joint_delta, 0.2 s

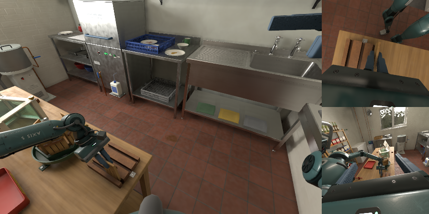R joints 46 35 24 129 -64 89 0, 310 -198 611, 27 96 -7, 96 -27 5, 110. L joints 66 51 -89 92 -75 70 -89, 410 189 131, -26 -42 -87, -85 53 -1, 9. Torso joints 469. Base. Head -3 39. Camera 115 -5 648, 78 -4 -63, -6 -100 0

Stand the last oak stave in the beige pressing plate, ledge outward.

L531517514531515533526491 B500500500
